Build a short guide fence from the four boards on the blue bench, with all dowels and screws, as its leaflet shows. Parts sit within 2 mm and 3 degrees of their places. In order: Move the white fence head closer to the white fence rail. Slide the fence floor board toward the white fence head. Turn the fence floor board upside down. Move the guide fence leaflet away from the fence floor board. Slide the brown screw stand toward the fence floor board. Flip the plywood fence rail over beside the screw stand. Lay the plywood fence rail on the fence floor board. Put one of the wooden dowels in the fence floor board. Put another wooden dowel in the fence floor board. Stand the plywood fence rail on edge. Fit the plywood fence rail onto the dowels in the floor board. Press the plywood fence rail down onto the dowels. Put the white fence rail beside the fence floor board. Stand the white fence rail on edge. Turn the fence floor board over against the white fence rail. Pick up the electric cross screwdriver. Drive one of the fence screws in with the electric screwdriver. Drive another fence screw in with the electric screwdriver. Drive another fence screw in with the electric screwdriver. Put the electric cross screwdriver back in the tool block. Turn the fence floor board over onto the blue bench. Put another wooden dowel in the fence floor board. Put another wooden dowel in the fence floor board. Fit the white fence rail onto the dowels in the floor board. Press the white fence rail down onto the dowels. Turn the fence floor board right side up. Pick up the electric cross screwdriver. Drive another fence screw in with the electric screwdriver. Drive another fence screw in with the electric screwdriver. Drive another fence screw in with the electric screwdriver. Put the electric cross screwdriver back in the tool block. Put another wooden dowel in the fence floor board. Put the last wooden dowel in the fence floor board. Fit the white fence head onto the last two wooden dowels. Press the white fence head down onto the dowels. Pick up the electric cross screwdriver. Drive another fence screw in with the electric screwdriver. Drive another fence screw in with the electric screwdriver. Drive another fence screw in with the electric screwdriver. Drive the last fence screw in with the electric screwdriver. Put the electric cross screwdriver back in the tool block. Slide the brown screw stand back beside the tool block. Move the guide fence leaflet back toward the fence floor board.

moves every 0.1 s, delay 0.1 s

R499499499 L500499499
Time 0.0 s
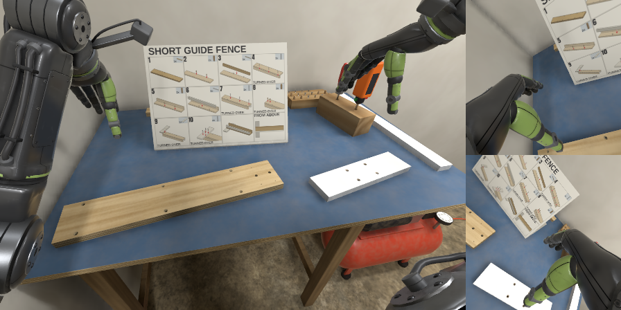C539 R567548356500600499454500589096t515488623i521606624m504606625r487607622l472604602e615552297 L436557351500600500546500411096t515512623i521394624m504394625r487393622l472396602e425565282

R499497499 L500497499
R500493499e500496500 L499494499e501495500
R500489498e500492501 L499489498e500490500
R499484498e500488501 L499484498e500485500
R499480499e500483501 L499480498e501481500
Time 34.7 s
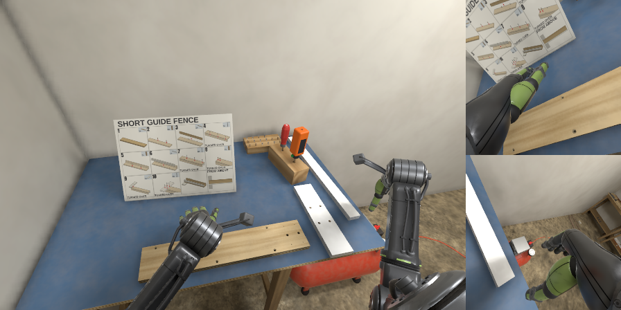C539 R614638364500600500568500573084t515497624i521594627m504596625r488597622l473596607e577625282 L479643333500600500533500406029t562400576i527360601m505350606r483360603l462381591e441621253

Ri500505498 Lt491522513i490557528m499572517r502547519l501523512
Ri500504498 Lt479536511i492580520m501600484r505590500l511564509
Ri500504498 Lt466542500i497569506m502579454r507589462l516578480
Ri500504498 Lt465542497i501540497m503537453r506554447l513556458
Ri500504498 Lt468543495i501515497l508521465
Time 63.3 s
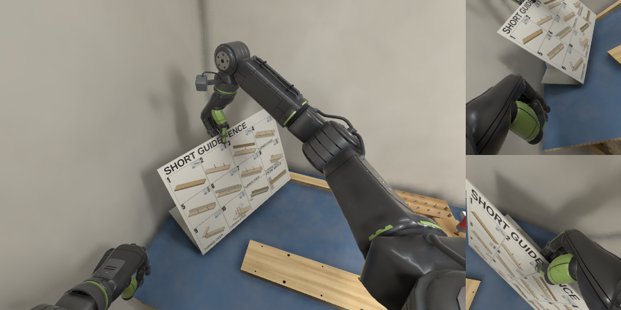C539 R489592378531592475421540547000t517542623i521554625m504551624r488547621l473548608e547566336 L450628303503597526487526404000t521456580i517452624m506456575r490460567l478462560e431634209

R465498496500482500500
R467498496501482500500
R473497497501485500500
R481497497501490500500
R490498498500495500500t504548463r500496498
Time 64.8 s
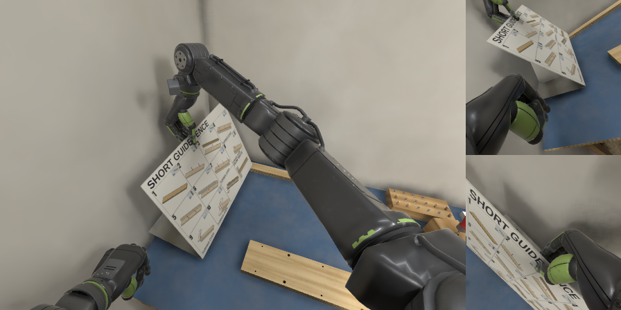C539 R469593377538592488409540515000t516542623i521554625m504551624r488547621l473548608e526560334 L450628303504597526487526404000t521456580i517452624m506456575r490460567l478462560e431634209

R500509499
R501507498500501500500
R501506498
R500506498
R500505499
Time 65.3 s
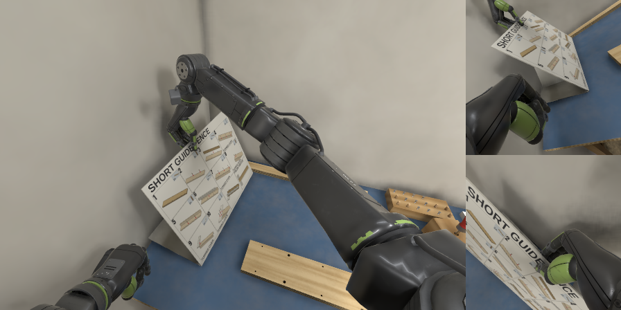C539 R469599377538592487410539516000t516542623i521554625m504551625r487548621l473548608e527563334 L450628303504597526487526404000t521456580i517452624m506456575r490460567l478462560e431634209

R500505499
R501506498501500499500
R501506498
R502504499
R501502499
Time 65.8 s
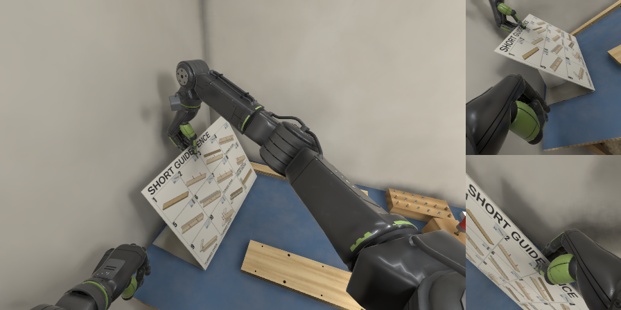C539 R469602377538592488410540517000t516542623i521554625m504551625r487548622l473548608e527565334 L450628303504597526487526404000t521456580i517452624m506456575r490460567l478462560e432634209

Rt503548464i497467478r502492496
hold
hold
R500498499
hold
R501499499
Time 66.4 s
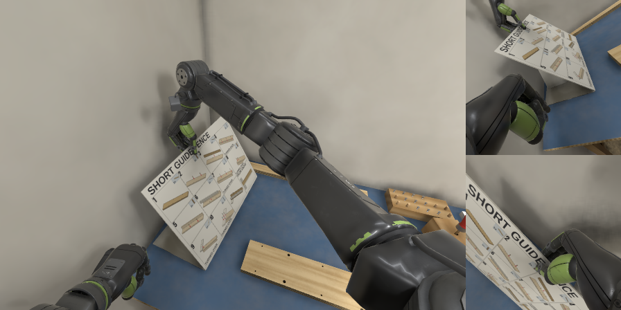C539 R468602378538592488410540517000t516542623i521554625m504551625r488548622l473548608e526565334 L450628303504597526487526404000t521456580i517452624m506456575r490460567l478462560e431634210

hold
R500498498
hold
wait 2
R501499499500500500500t499537478i498475486m501489493r501494497
Rt499512495i499492497m500497498r500498499
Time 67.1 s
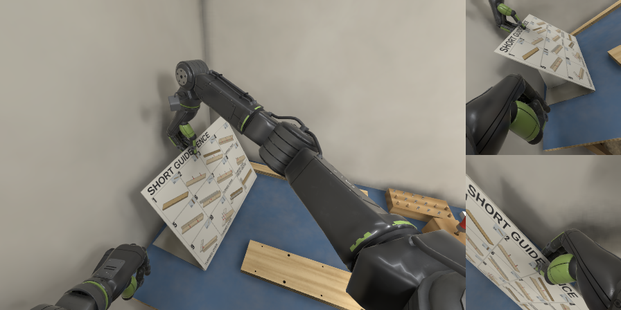C539 R468602377538592487410540517000t516542623i521554625m504551625r488548622l473548608e526565334 L450628303504597526487526404000t521456580i517452624m506456575r490460567l478462560e431634209

Rt500499500i500501500m500501500r500501500l500501500
Rt500497499i500503500m502504500r500504500l500504500
Rt500494499i500505500m501506500r500505499l499506500
Rt499482499i500519499m500519500r500521500l499522501
Rt499478501i500522500m501519501r500524500l498523501
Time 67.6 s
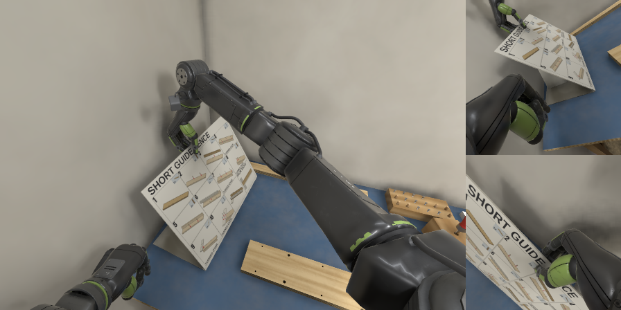C539 R469602378538592487410540517006t516537623i521558625m503556625r488553621l473553608e526565334 L450628303504597526487526404000t521456580i517452624m506456575r490460567l478462560e431634209

Rt499484501i500514500m501516500r500519500l500519500
Rt500493501i500504500m501507500l501510499
Rt500499501i500498500
R500498498
R501495498t500501500
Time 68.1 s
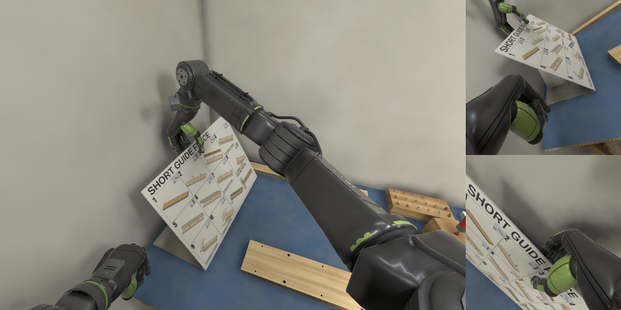C539 R469602378538592487410540517042t515518624i521575625m504574625r488575621l473576609e526565334 L450628303504597526487526404000t521456580i517452624m506456575r490460567l478462560e431634209

R502491498t500501500
R502485499
R501478499
R500472498
R500469498
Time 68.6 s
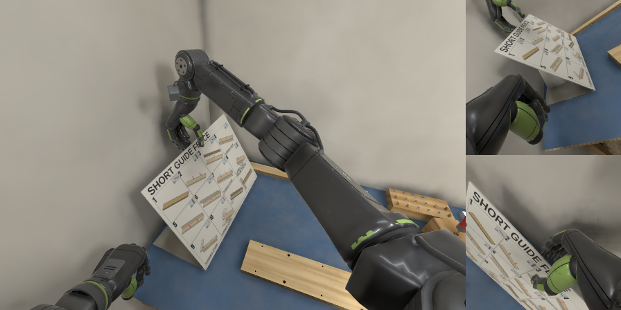C539 R469595377538592487410540517040t515519624i521574625m504575625r488575621l473577609e526562334 L450628303504597526487526404000t521456580i517452624m506456575r490460567l478462560e431634209

R500469498
R500474498
R501485498
R501495499
hold
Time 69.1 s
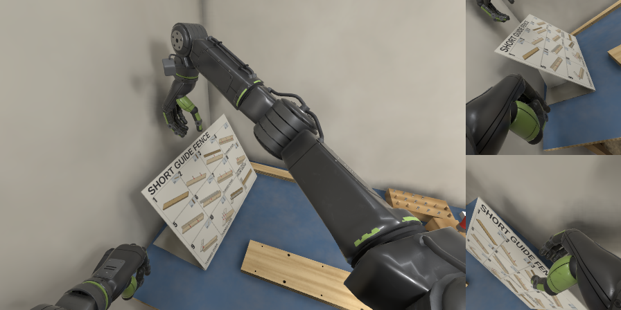C539 R469583377538592487410540516040t515519624i521574625m504575625r488575621l473577609e523553333 L450628303504597526487526404000t521456580i517452624m506456575r490460567l478462560e431634209

hold
hold
hold
R501499498
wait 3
B500500495
B500500483
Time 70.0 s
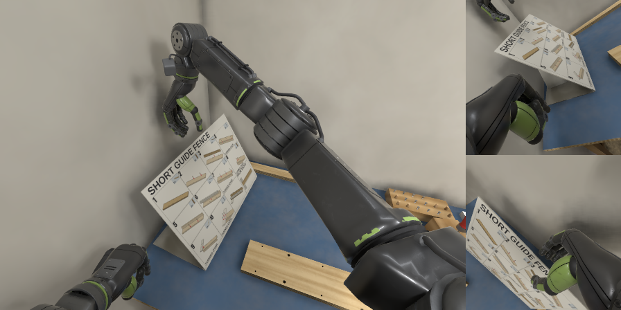C539 R469583378538592487410540516040t515519624i521574625m504575625r488575621l473577609e523553333 L450628303504597526487526404000t521456580i517452624m506456575r490460567l478462560e431634209

B500500466
R502499499 B500500451
B500500441
B500500434
B500500432
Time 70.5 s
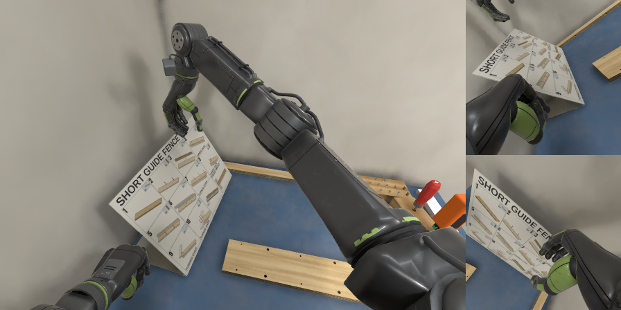C539 R469583378538591488410540517040t515519624i521574625m504575625r488575621l473577609e521553334 L450628303504597526487526404000t521456580i517452624m506456575r490460567l478462560e432634208

B500500434
B500500442
B500500454
B500500469
B500500485
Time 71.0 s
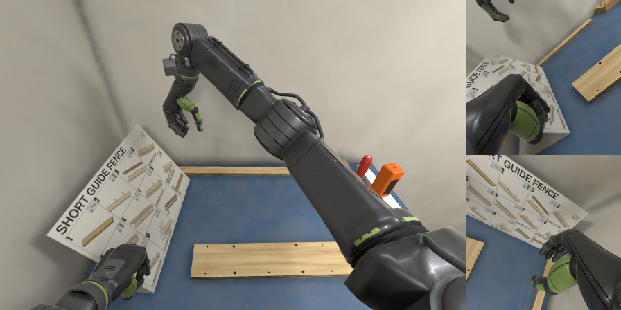C539 R469583378538592487410540517040t515519624i521574625m504575625r488575621l473577609e522553333 L450628303503597526487526404000t521456580i517452624m506456575r490460567l478462560e431634208

hold
hold
hold
hold
hold
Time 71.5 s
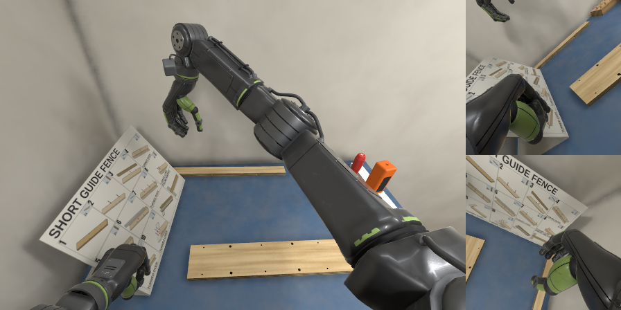C539 R469583378538592487410540516040t515519624i521574625m504575625r488575621l473577609e523553333 L450628303504597526487526404000t521456580i517452624m506456575r490460567l478462560e431634209

Ri500501501
Rt500494501i500507502m500493497r500497499
Rt500484502i498518502m500478483r501480490l502489498
Rt500474500i495526499m501470462r502466469l505470486
Rt500475498i495524497m502479460r502470452l506462464
Rt500483497m502491468r502485459l504474458
Rm501498487r501498475l502491468
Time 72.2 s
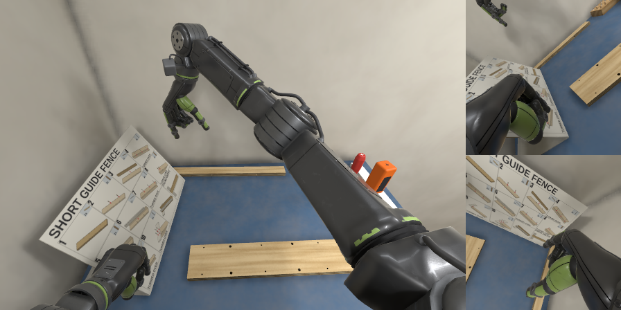C539 R469583378538592487410540516058t515500626i518597627m505548598r489547602l476555602e523553333 L450628303504597526487526404000t521456580i517452624m506456575r490460567l478462560e431634209

Rm500498493
Rm500500497r500501496
R505501500501501500500m500500497l500500498
R515506503502504500500l500500498
R528511506504508500500
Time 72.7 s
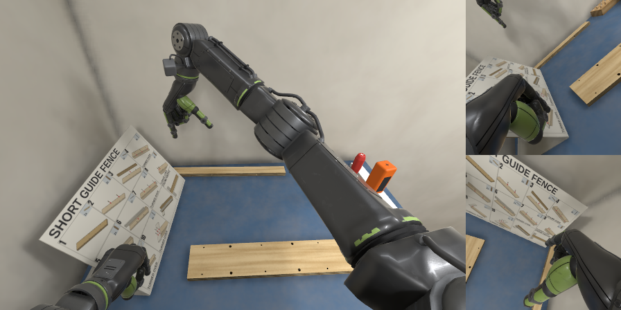C539 R470583378538592488410540517071t515488623i516604624m506544575r490540566l479538562e524554333 L450628303504597526487526404000t521456580i517452624m506456575r490460567l478462560e432634209

R539515509506511500500
R545518511507512499500l500501499
R546519511507513499500
R545518511507513499500
R544518511508513499500
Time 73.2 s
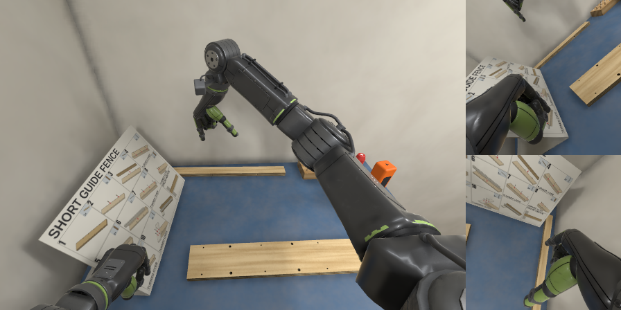C539 R489592383537592491416538539071t515488623i516604624m506543574r490540566l479539560e545566336 L450628303504597526487526404000t521456580i517452624m506456575r490460567l478462560e431634209

R544518511508513499500
R545518511507513499500
R545518512507513500500e538509489
R544519511508513500500
R544519511508513499500
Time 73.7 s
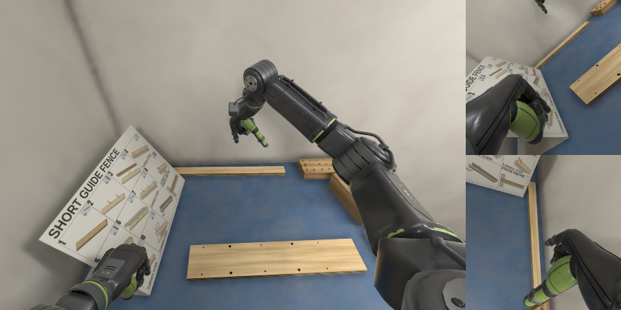C539 R514602391536593495429531563071t515488623i516604624m506543574r490540566l479539560e567573332 L450628303504597526487526404000t521456580i517452624m506456575r490460567l478462560e431634209

R544518511507512499500
R544518511507512499500
R545518511508513499500
R544518512508513499500
R544518512508513499500
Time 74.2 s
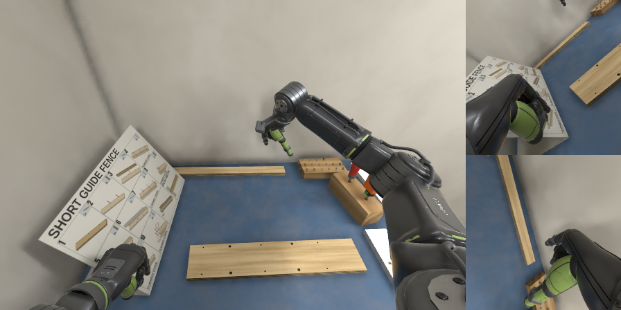C539 R538613398536593499447522582071t515488623i516604624m506543574r490540566l479539560e584577324 L450628303504597526487526404000t521456580i517452624m506456575r490460567l478462560e431634209

R544518511507513499500
R544518511508513499500
R544518511508513499500
R545518511508513500500
R544517512508513500500e510499492
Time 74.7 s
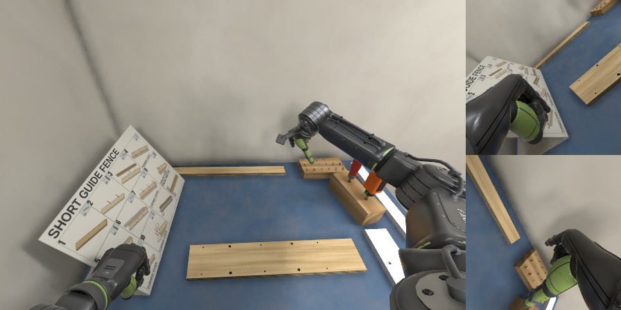C539 R562624406538592503469510595071t515488623i516604624m506543574r490540566l479539560e593578317 L450628303504597526487526404000t521456580i517452624m506456575r490460567l478462560e431634209

R544517512508512499500
R543519511507512499500
R541524510507511499500
R533526509505508499500
R521525505503504499500
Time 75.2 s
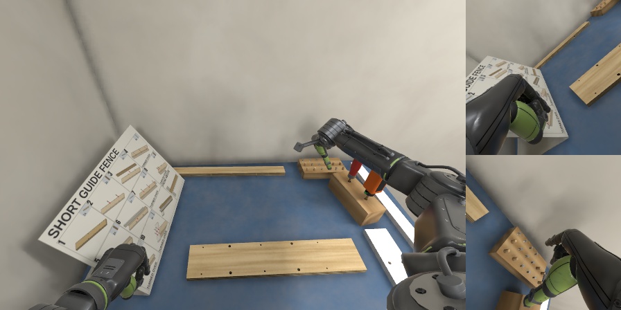C539 R586636413540592506492497600071t515488623i516604624m506543574r490540566l479539560e596580315 L449628303504597526487526404000t521456580i517452624m506456575r490460567l478462560e430634210

R510519502
R503509500
hold
Rt501502501
hold
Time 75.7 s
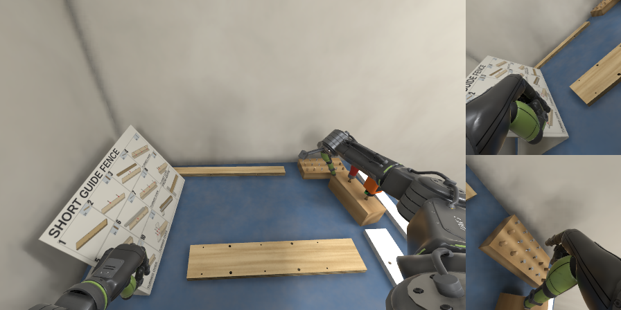C539 R593644415540591506496495600073t514486622i516604624m506543574r490540566l479539560e594583315 L450628304504597526487526404000t521456580i517452624m506456575r490460567l478462560e431634210

hold
R501501499t502503501
R500498505500499500500
R500497511501498500500
R500501514
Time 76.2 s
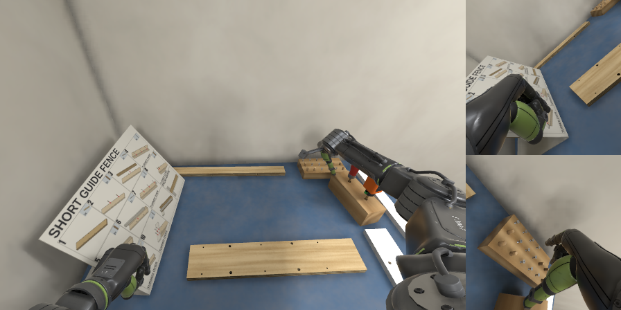C539 R593643416541591506495496600072t515486622i516604624m506543574r490540566l479539560e592583317 L450628304504597526487526404000t521456580i517452624m506456575r490460567l478462560e431634210

R501505513
R501508509t499500500
R501510503t499499500
R500511500
R500511499
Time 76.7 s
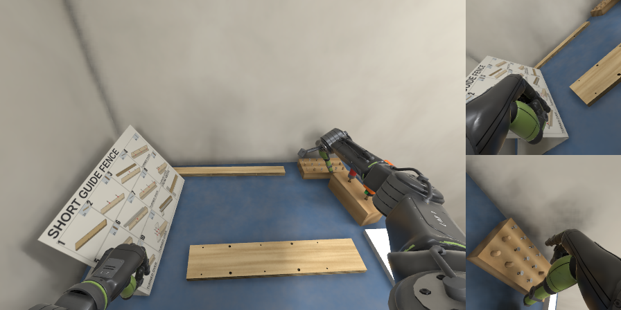C539 R593647422540591507494495600070t515489623i516604624m506543574r490540566l479539560e584586320 L450628303504597526487526404000t521456580i517452624m506456575r490460567l478462560e431634209

R500506499500500500500
hold
hold
hold
hold
hold
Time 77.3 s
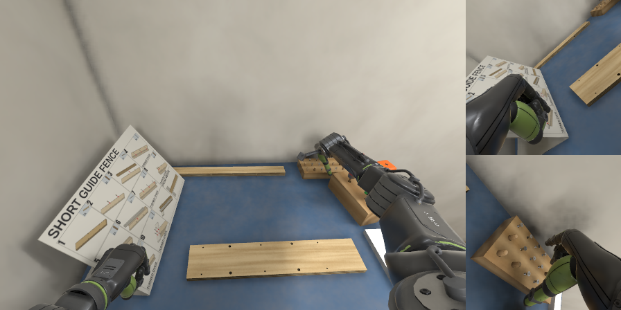C539 R593651422540591507494495600071t515488623i516604624m506543574r490540566l479539560e582587321 L450628303504597526487526404000t521456580i517452624m506456575r490460567l478462560e430634209

R499497498
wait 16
R500498499
hold
hold
hold
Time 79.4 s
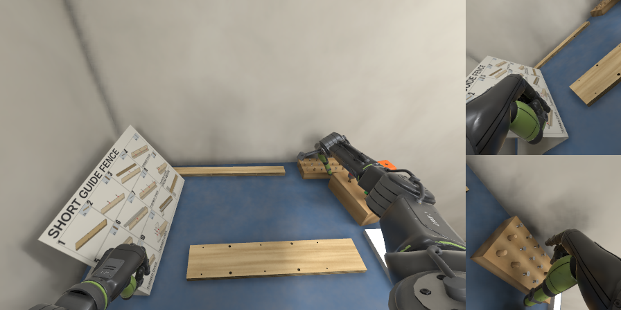C539 R593651422540591507494495600071t515488623i516604624m506543574r490540566l479539560e582587321 L450628303504597526487526404000t521456580i517452624m506456575r490460567l478462560e430634209

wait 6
R499499498
R499501498
R499503498
R499504499
R498504499
R498503498
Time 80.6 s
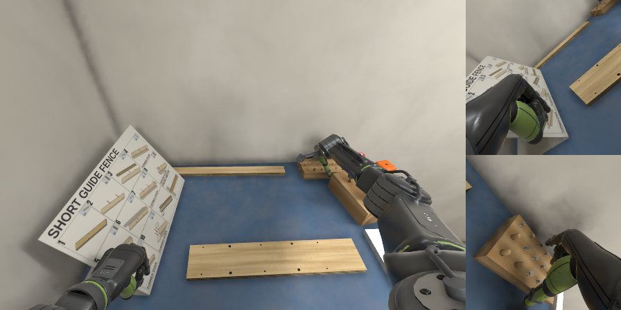C539 R593653422540591507494495600071t515488623i516604624m506543574r490540566l479539560e581588321 L450628303504597526487526404000t521456580i517452624m506456575r490460567l478462560e430634209

R498504498
R499504498
R498503499
R499503498
R499502498
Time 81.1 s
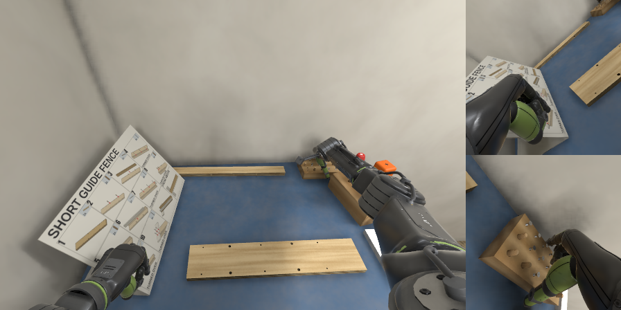C539 R593656422540591507494495600071t515488623i516604624m506543574r490540566l479539560e579589322 L450628303504597526487526404000t521456580i517452624m506456575r490460567l478462560e430634209

hold
hold
hold
R499499496t500504501i499500500
R499499495t500511503i500493502l500500499
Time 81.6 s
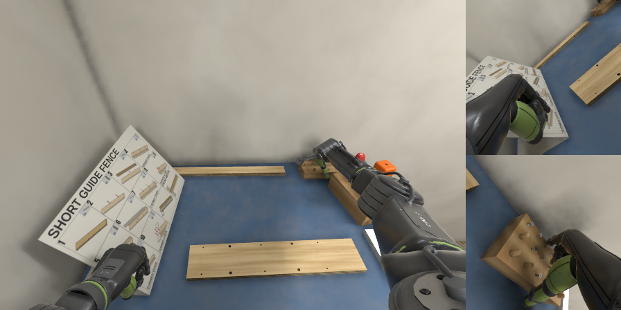C539 R593657422540591507494495600071t515488623i515605624m506543574r490540566l479539560e579589322 L450628303504597526487526404000t521456580i517452624m506456575r490460567l478462560e431634209

Rt500511503i500491503m500500499r500500499l500500498
R500498497m500500498r500500498
Rt500507501i500491503
Rm500500498l501500499
Rr500500499
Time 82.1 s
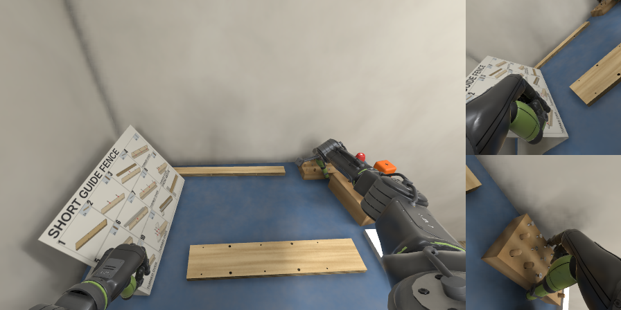C539 R592656421540591507494495600062t515497625i515603624m506543572r490540564l478539558e580589321 L450628303504597526487526404000t521456580i517452624m506456575r490460567l478462560e431634209

hold
Rt501507501i501491502
Rt501509501i501490502r500500499l500500499
R500499497t500510502i501489503m500500499
R498499494499497500500t500513502
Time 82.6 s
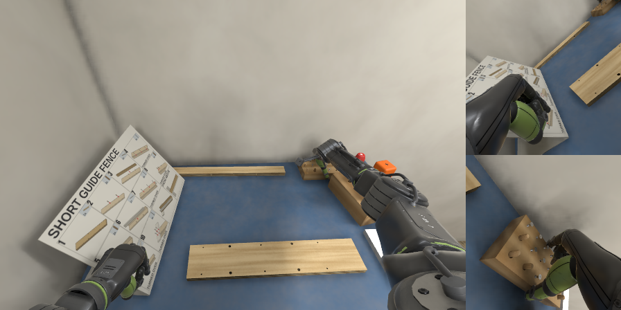C539 R592656421540591508494494600062t516495625i514601625m506543571r490540563l479539557e581589321 L450628303504597526487526404000t521456580i517452624m506456575r490460567l478462560e431634209

R495499491499493500500t500515502i501489503
R492499489500489500500t499515502i501487503m500500499r500501499
R490499487500486500500t499515501i501485503l500501499
R488499486500485500500t500516501i502483503
R486499487500486500500t500517501i502482503
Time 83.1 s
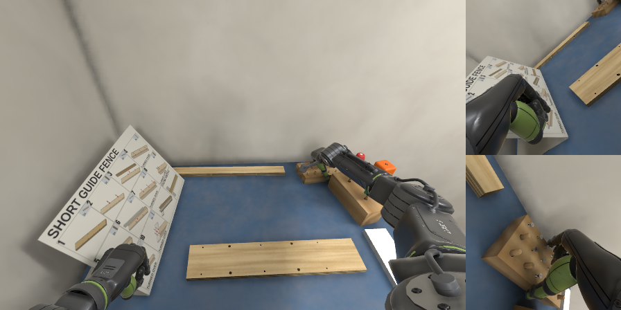C539 R589656417538591515477494597060t515498625i513601625m506543570r490541562l479540556e588589316 L449628303504597526487526404000t521456580i517452624m506456575r490460567l478462560e430634209

R483499487499488500500t500518501i502481503
R481498486499489500500t500520501m500500499r500500499
R480498486500490500500t500522501i502480503
R480498486500491500500
R479498486500493500500t500524501i502478503l500500499
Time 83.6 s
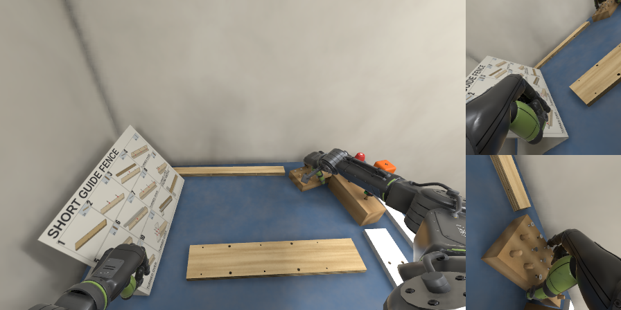C539 R580656411535591522458494590059t515498625i514599625m506543569r490541561l479540556e596587311 L449628303504597526487526404000t521456580i517452624m506456575r490460567l478462560e430634209

R478499485499495500500t501525501i502477503
R477499484499498500500t501527501i502475503m500500499e503498498
R476499484500501500500e502500498
R475499483500502500500t501529501i502473503r499500499
R475499483499502500500t501530500i502471503
